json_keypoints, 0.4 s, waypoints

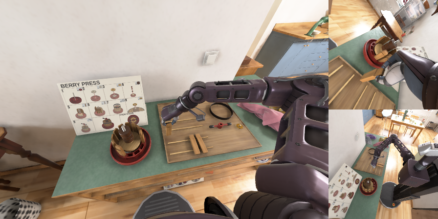R 413 -92 968, 15 0 -99, -1 100 0, 10, tips 14 23 104, 13 54 105, 6 37 54, -8 35 49, -18 35 44. Base. Camera 128 -18 1382, 67 -13 -74, -19 -98 0
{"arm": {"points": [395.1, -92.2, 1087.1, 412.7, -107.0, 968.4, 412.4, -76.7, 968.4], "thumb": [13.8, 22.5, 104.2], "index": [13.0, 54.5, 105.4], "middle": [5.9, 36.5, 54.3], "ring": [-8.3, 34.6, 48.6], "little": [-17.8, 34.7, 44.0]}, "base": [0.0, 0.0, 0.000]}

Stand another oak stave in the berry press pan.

{"arm": {"points": [352.6, 22.9, 1095.2, 369.7, 15.5, 976.2, 369.7, 35.5, 976.6], "thumb": [13.9, 33.9, 101.0], "index": [13.8, 42.7, 101.6], "middle": [5.8, 37.5, 52.7], "ring": [-8.3, 35.2, 47.0], "little": [-17.3, 34.8, 43.9]}, "base": [0.0, -0.1, 0.000]}
